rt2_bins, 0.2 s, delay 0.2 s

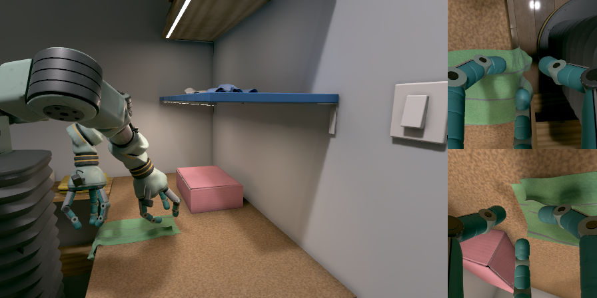R 540 -90 65, 39 24 -89, -74 66 -15, 41, tips 0 -29 147, 24 14 146, -25 14 146. L 338 -89 62, 1 -24 -97, -92 -39 8, 41, tips 0 29 147, 25 -14 147, -24 -14 147. Base. Camera 461 -870 385, 30 94 -17, 95 -31 1

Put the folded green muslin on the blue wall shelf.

0 128 128 135 128 128 128 176 128 128 128 128 128 128 128 128 128 128 128 135 128 128 128 177 128 128 128 128 128 128 128 128 128 128 128 128
